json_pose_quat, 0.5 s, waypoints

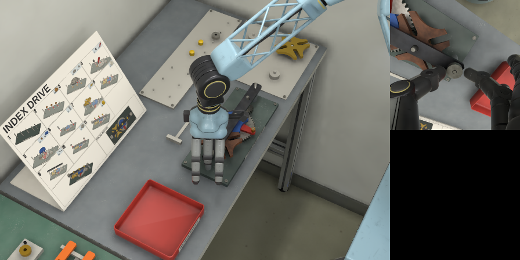R 618 81 88, -2 1 -100, -47 88 1, 31, tips 0 -28 176, 30 97 175, 0 26 179, -30 96 176. Base. Camera 154 940 1371, 32 -54 -78, -86 -51 0
{"arm": {"position": [0.618, 0.081, 0.088], "rotation": [0.007, 0.243, -0.970, -0.005], "gripper": 0.031, "thumb": [0.000, -0.028, 0.176], "index": [0.030, 0.097, 0.175], "middle": [0.000, 0.026, 0.179], "ring": [-0.030, 0.096, 0.176]}, "base": [0.000, 0.000, 0.000]}

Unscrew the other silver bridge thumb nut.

{"arm": {"position": [0.618, 0.080, 0.088], "rotation": [0.001, -0.230, -0.973, -0.005], "gripper": 0.036, "thumb": [0.000, -0.030, 0.176], "index": [0.030, 0.123, 0.158], "middle": [0.000, 0.030, 0.179], "ring": [-0.030, 0.124, 0.158]}}
